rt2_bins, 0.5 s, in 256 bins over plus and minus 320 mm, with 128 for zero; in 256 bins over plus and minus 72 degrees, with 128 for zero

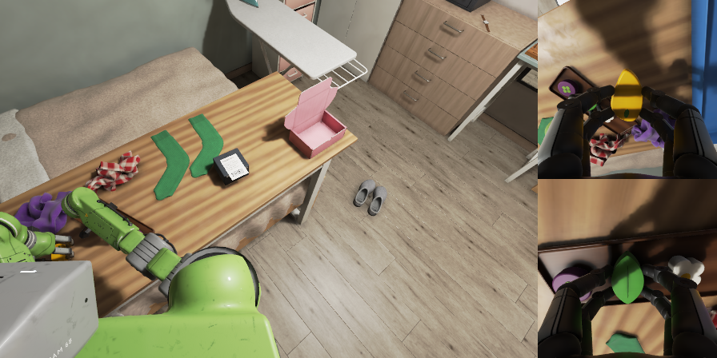R 543 140 23, 9 -6 -99, 77 64 3, 37, tips 19 -26 147, 18 27 147, -18 26 147, -18 -26 147. L 429 270 162, 11 0 -99, 0 100 0, 35, tips 18 26 146, 18 -25 146, -18 -26 146, -18 26 146. Base. Camera -11 -226 1057, 49 -21 -85, -31 -95 5

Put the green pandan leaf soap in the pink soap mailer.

0 128 128 144 128 128 128 215 128 133 126 128 121 126 128 121 126 128 135 126 128 128 128 128 128 128 215 128 128 128 128 128 128 128 128 128 128 128 128 128 128 128
